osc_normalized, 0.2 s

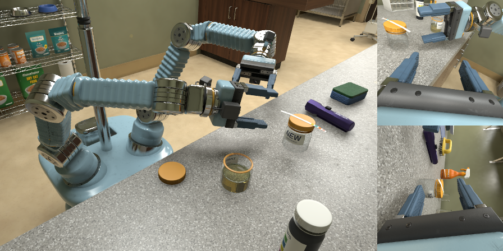R 645 114 992, 57 80 -17, 0 21 98, 68. L 544 194 976, 46 -85 -26, -88 -47 0, 84. Camera 923 -387 1312, -60 56 -57, 67 74 3

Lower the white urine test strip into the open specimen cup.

[0.055, 0.073, -0.016, 0.000, 0.000, 0.000, 0.40, 0.000, -0.001, 0.000, 0.000, 0.000, 0.000, -0.79]
